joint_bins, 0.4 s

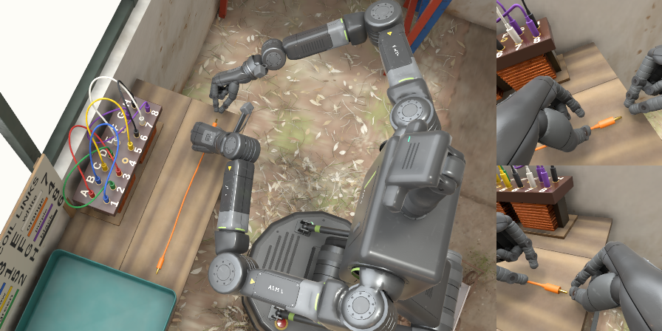R joints 59 68 -81 95 112 -18 11, 500 -255 35, -2 67 -74, 100 3 0, 0, tips 15 39 124, 17 51 125, 7 43 69, -10 41 61, -21 40 55. L joints 60 1 -76 85 20 -73 89, 498 -165 50, 2 -37 -93, -100 -3 0, 6, tips 15 -32 124, 16 -62 126, 6 -44 74, -10 -40 66, -21 -39 59. Torso joints 256. Base. Camera 341 439 1509, 1 -35 -94, -94 -32 10

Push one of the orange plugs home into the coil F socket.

143 122 97 136 74 152 191 0 128 128 128 128 128 128 128 128 128 128 128 128 128 128 128 128 119 118 110 129 145 129 16 128 128 128 128 128 128 128 128 128 128 128 128 128 128 128 128 128 128 128
